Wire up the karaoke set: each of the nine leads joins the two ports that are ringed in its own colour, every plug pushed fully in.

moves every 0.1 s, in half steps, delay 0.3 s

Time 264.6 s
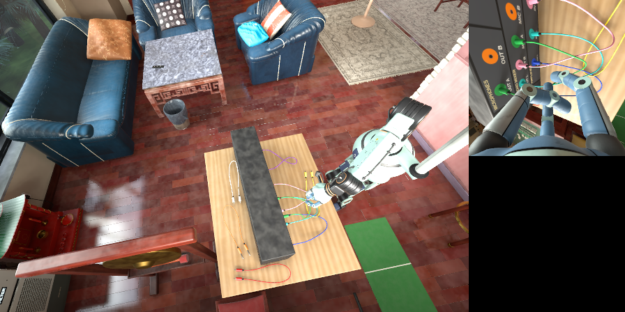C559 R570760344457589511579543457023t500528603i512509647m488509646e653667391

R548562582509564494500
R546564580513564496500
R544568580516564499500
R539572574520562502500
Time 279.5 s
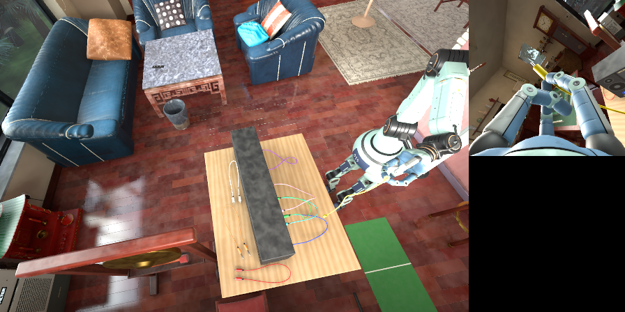C559 R607659322413493452493600498012t500528600i506503646m493503646e692647431

hold
hold
hold
hold
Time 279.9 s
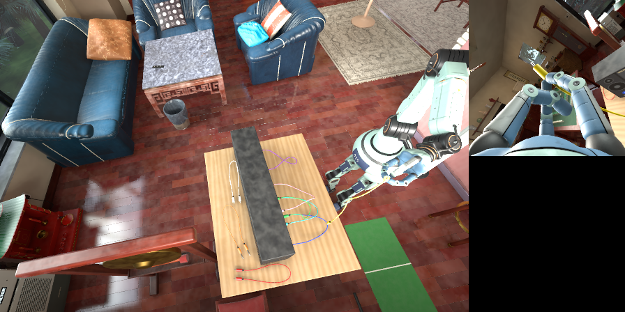C559 R607659322413493452493600498012t500528600i506503646m493503646e692647431

hold
hold
hold
hold
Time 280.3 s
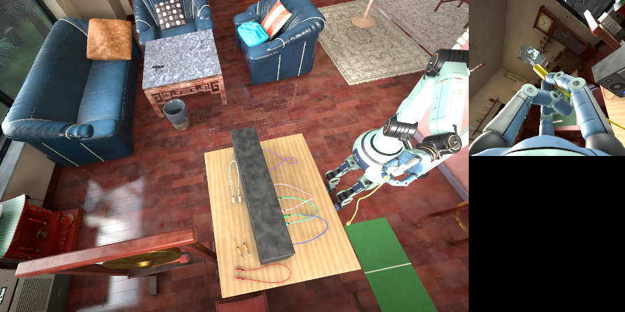C559 R607659322413493452493600498012t500528600i506503646m493503646e692647431

hold
hold
hold
hold
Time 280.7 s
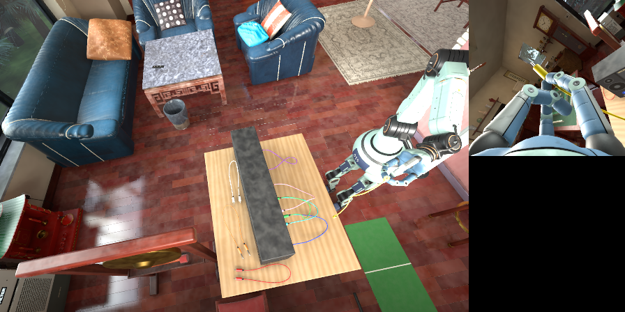C559 R607659322413493452493600498012t500528600i506503646m493503646e692647431

hold
hold
hold
hold
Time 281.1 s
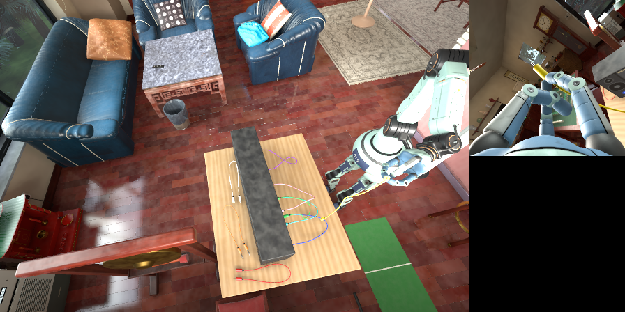C559 R607659322413493452493600498012t500528600i506503646m493503646e692647431

hold
hold
hold
hold
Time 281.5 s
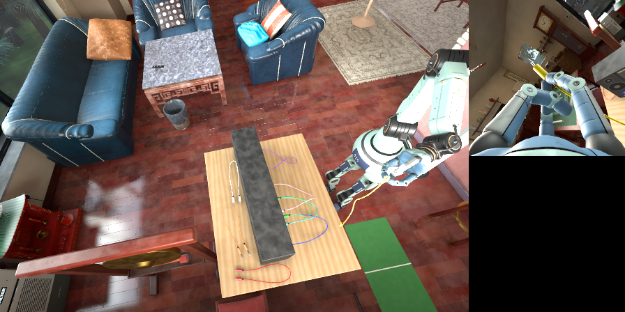C559 R607659322413493452493600498012t500528600i506503646m493503646e692647431

hold
hold
hold
hold
